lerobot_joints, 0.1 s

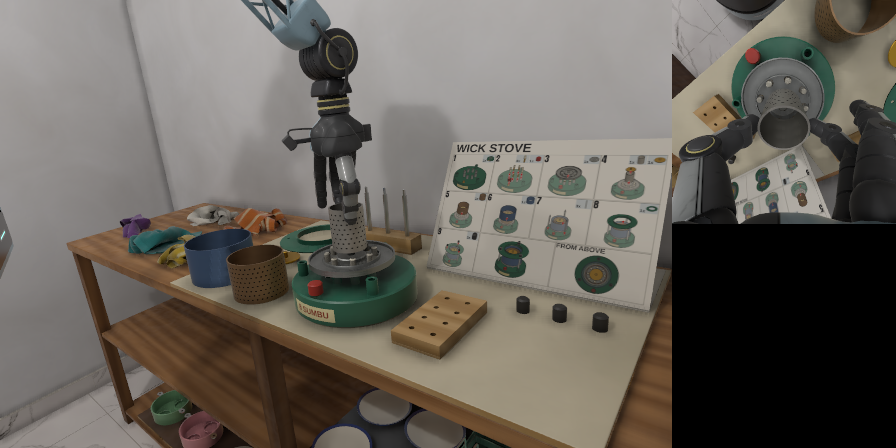R joints -6 35 -5 103 4 42 -70, 720 33 207, 0 0 -100, 35 94 0, 62, tips 0 -44 176, 30 94 176, 0 41 178, -30 94 176. Torso joints 598. Camera 294 -673 419, 47 83 -28, 85 -52 -12
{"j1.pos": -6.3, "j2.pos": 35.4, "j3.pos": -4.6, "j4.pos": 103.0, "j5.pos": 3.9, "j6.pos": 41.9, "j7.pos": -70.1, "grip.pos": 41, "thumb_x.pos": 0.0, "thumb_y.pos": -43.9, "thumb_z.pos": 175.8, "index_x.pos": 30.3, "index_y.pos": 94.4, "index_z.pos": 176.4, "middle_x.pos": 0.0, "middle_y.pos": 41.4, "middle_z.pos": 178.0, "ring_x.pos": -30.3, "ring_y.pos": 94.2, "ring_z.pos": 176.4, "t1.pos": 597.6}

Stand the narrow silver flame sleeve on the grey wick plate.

{"j1.pos": -5.7, "j2.pos": 35.7, "j3.pos": -4.1, "j4.pos": 103.8, "j5.pos": 4.1, "j6.pos": 40.2, "j7.pos": -71.0, "grip.pos": 31, "thumb_x.pos": 0.0, "thumb_y.pos": -34.3, "thumb_z.pos": 174.2, "index_x.pos": 30.3, "index_y.pos": 94.5, "index_z.pos": 176.3, "middle_x.pos": 0.0, "middle_y.pos": 27.2, "middle_z.pos": 175.8, "ring_x.pos": -30.3, "ring_y.pos": 94.6, "ring_z.pos": 176.4, "t1.pos": 597.6}
